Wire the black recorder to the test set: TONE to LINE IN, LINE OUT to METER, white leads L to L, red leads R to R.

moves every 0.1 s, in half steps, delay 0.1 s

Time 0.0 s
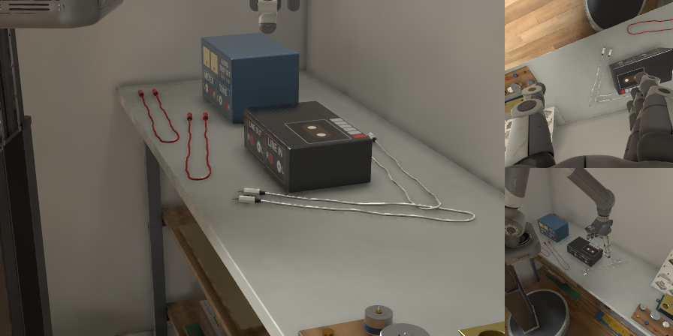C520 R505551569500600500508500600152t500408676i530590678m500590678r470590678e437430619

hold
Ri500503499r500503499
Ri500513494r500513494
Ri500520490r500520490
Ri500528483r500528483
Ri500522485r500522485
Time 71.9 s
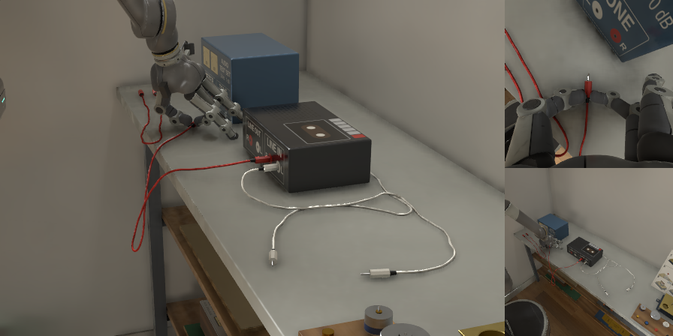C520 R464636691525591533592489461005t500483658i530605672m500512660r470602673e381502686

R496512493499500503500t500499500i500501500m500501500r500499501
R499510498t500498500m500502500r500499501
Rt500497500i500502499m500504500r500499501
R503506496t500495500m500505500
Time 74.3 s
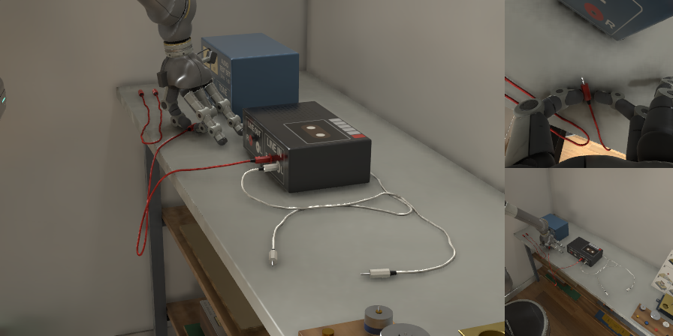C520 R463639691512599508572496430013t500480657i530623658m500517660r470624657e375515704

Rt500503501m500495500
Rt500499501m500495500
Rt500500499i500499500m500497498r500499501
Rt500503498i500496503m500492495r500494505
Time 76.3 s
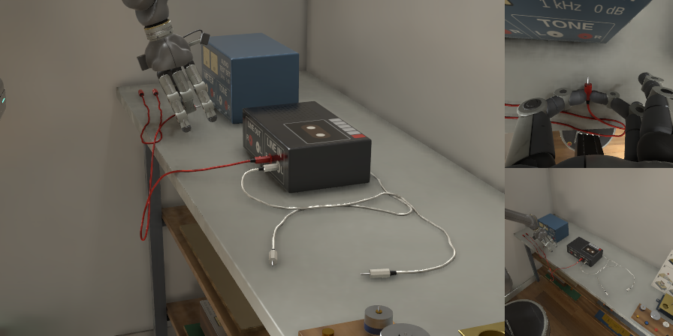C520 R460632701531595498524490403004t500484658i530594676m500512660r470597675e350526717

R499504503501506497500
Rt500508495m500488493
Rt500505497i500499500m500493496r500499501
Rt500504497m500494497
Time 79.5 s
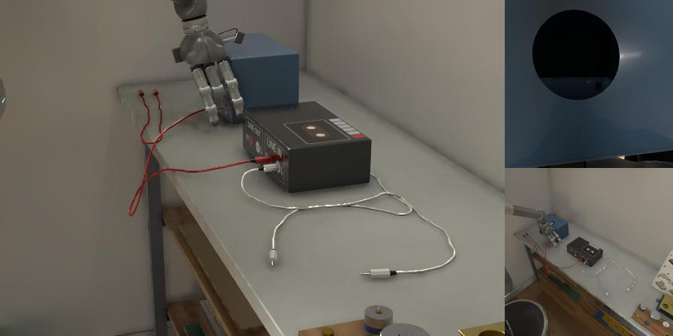C520 R476631707522598496529490405006t500483658i530594676m500512660r470595676e368531718

R500500500t500496500m500504500
Rt500498500i500502499m500504500r500502499
R497502499
R495502498500502500500i500503499
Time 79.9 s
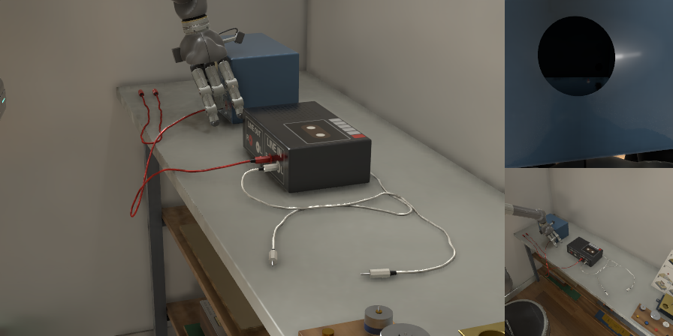C520 R475631707522598496529490405014t500480658i530596676m500517660r470596675e368531718

R489504497500506500500i500502499
R483504493501508497500t500503500i500522487m500498499r500523487
R486504494501508497500t500506500i500528481m500494499r500529482
R491502496499506498500t500505500m500495500
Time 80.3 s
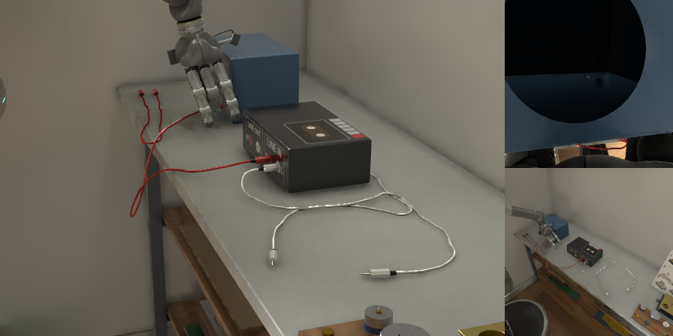C520 R473632706523597495524490403010t500482658i530613666m500515660r470615665e364531719

R496502497t500504500i500511491m500495500
R497502499t500500499m500499499
Rt500502498i500497503m500495497r500500499
Rt500503497i500493506m500494496r500497502
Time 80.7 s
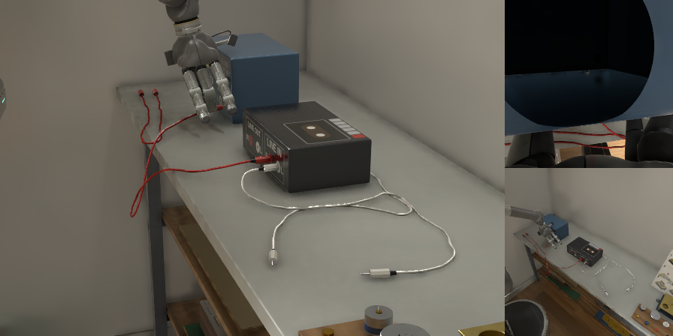C520 R472632706523597494523489403006t500484658i530624658m500513660r470622659e363532719

Rt500505498i500493506m500493497r500496503
Ri500493506m500492496r500498502
Rt500506497i500493505r500499500
Rm500490495
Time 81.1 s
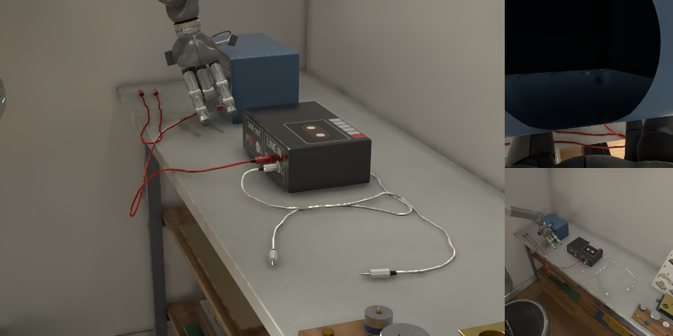C520 R472632706523597494523489403005t500484658i530615665m500512660r470614666e364532719

Rt500507496r500499500
R500496500i500495503m500489494r500501499e499504503
R500490500t500508496i500493504m500488494r500502498e496502502
R504490503497500499500t500509495i500492505m500488493r500503498
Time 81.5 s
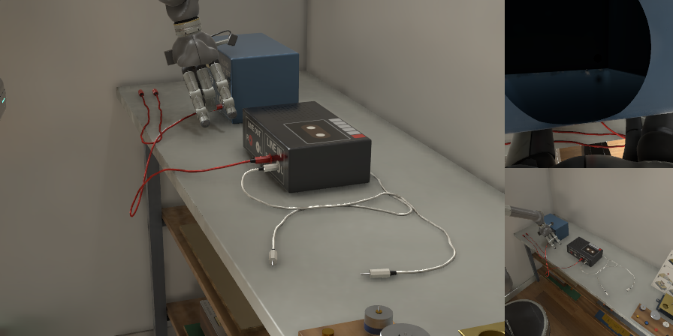C520 R472631706523597494523489403005t500484658i530607670m500512660r470607671e363532719

R508494503494500497500i500492504m500487493r500503498
R509500504483502493500i500493504m500486492r500503498
R506500503473502492500i500493503r500501499
R503500505469500489500i500494503
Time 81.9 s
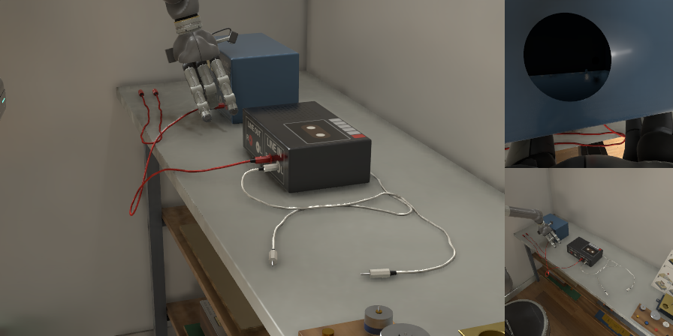C520 R473631706527594480521473406005t500484658i530598674m500512660r470606671e360539723

R505498504471500488500
R506498503488500495500
R508500503511500503500
R508500498527500508500
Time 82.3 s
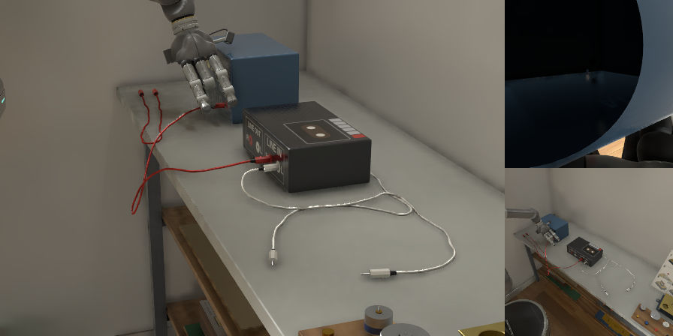C520 R473631707529592475520468407005t500484658i530595676m500512660r470604673e357544726

R508498498532500510500
R509498500527500508500
R510498502519500506500
R505498502511500503500
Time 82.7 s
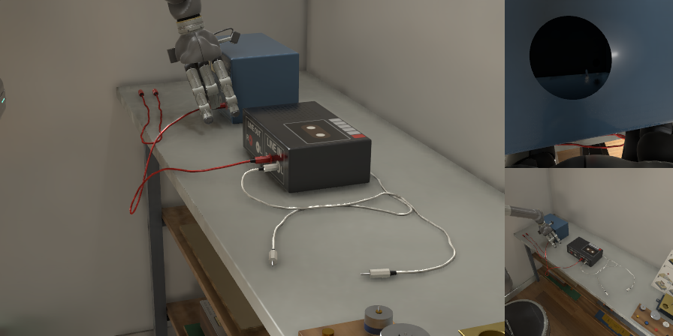C520 R474631707523597494522488403005t500484658i530595676m500512660r470604673e364533720

hold
R498498501
R495500498
R492500497
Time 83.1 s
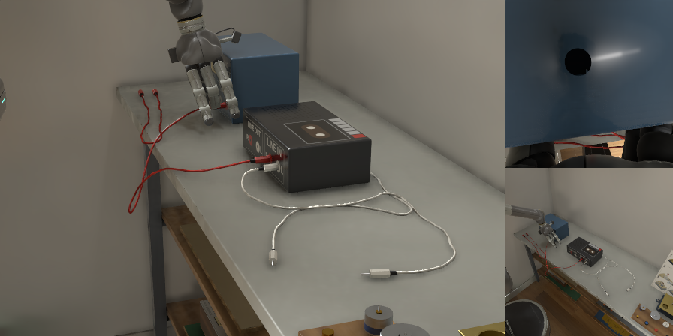C520 R474631707523597495522489403004t500484658i530595676m500512660r470604673e365532719

R492500497
R492498497
R495498498t500510495i500499500m500486492r500504497
hold
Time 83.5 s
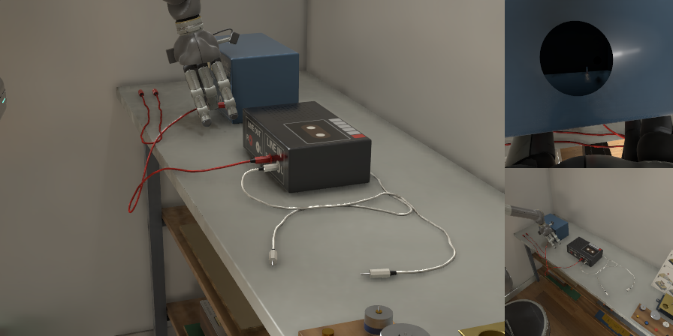C520 R473631707523597495522489403001t500485658i530595676m500509659r470603673e364531719

hold
hold
R502500499t500510494m500487492
R505504497
R509502500491500496500
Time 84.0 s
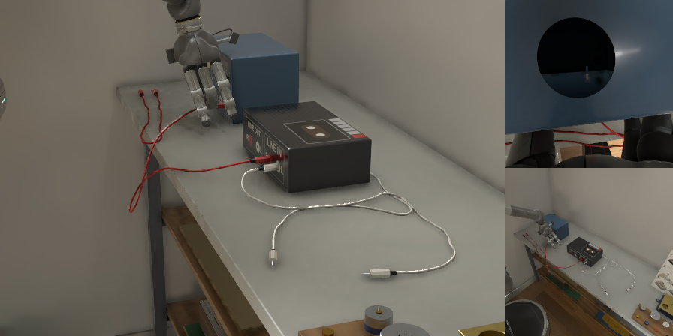C520 R473631707523597495522489403000t500486658i530594676m500509659r470602674e364531719

R510500502480500492500
R508500503473500492500t500508495i500501500m500489494r500507496e473564534
R510500502469500489500
R507500501472500490500t500509494i500502500m500487493
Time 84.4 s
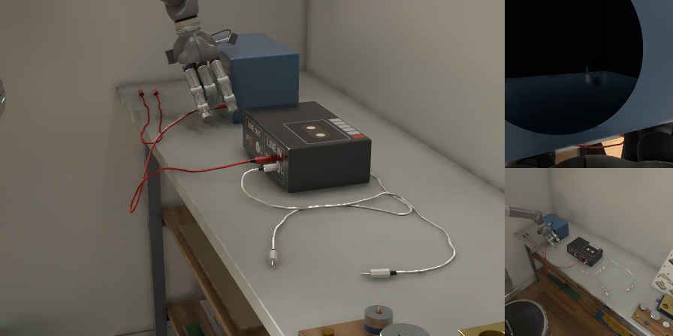C520 R473632706527594480522474406000t500486658i530595676m500509659r470603673e358543725

R508498503482500491500
R509500500503502501500t500510494i500499500
R511500499523502509500
R511498499533500512500
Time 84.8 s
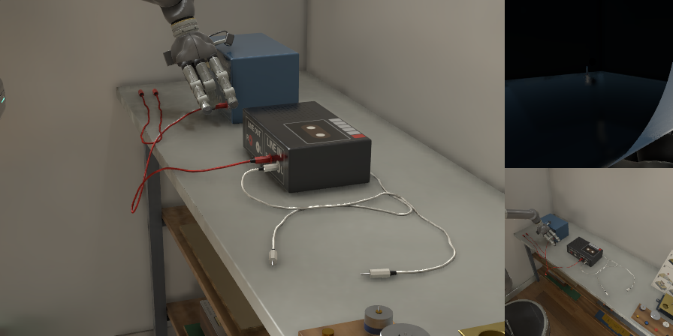C520 R473632706528593478521471407000t500486658i530595676m500509659r470607671e359543725

R509498500534500509500
R510498502522500507500t500507496i500502499m500491496
R510498502508500503500t500505498i500506498m500494498r500504497
Rt500504498i500511495m500496499r500507495
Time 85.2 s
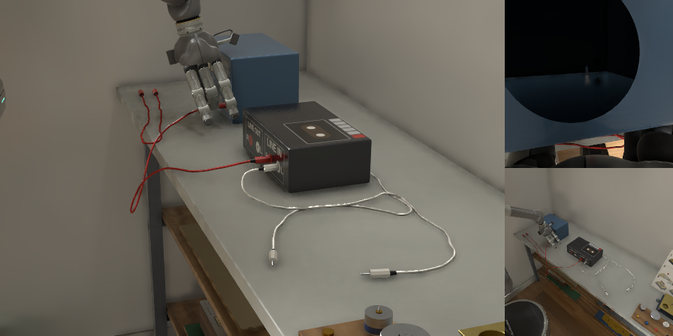C520 R473632706523597493523488404000t500486658i530596676m500509659r470607671e364533720

Ri500512494r500509494
Ri500510494r500509493
R507500501503502501500i500507495r500507494
R504500500
